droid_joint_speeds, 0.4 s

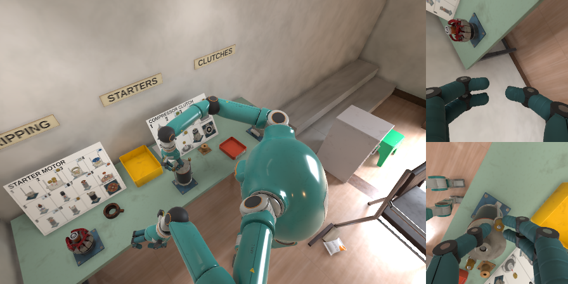R joints 112 28 -72 77 -85 94 -111, 495 50 198, 0 0 -100, 100 8 0, 16, tips 0 -17 145, 12 16 146, -12 16 147. L joints 77 120 -57 138 -109 65 -106, 425 432 242, 54 27 -79, -76 -25 -60, 20, tips 0 19 130, 12 -18 131, -12 -18 131. Torso joints 441. Base. Camera 100 606 1087, 22 -65 -73, -95 -32 0

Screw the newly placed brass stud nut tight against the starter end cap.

[-0.03, 0.00, 0.02, 0.01, -0.04, 0.01, -1.14, 0.87, 0.000, 0.000, 0.000, 0.000, 0.000, 0.000, 0.000, 0.000, 0.000, 0.00, 0.00, 0.00, 0.00, 0.00, 0.00, 0.00, 0.84, 0.000, 0.000, 0.000, 0.000, 0.000, 0.000, 0.000, 0.000, 0.000, 0.000, 0.000, 0.000, 0.000]
